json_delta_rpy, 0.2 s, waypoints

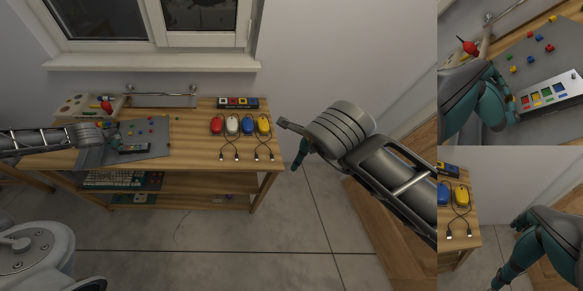R 578 39 236, 0 0 -100, 100 0 0, 96, tips 15 -12 123, 21 106 124, 4 106 125, -13 107 122. L 266 680 28, 1 -1 -100, -54 -84 0, 5, tips 19 -32 107, 19 -59 109, 7 -45 62, -11 -43 55. Camera 216 49 625, 46 40 -80, 66 -76 0

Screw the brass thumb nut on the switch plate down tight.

{"right": {"position": {"x": -0.2, "y": -0.2, "z": -0.2}}, "left": {"position": {"x": -0.2, "y": -1.4, "z": -1.0}, "rotation": {"roll": 0.0, "pitch": 0.0, "yaw": -1.5}, "grip": 0.00, "thumb": {"thumb_x": -1.2, "thumb_y": -18.9, "thumb_z": -11.2}, "index": {"index_x": 3.9, "index_y": 19.1, "index_z": -13.0}, "middle": {"middle_x": 0.0, "middle_y": 0.0, "middle_z": -0.1}, "ring": {"ring_x": 0.0, "ring_y": 0.0, "ring_z": -0.1}}}
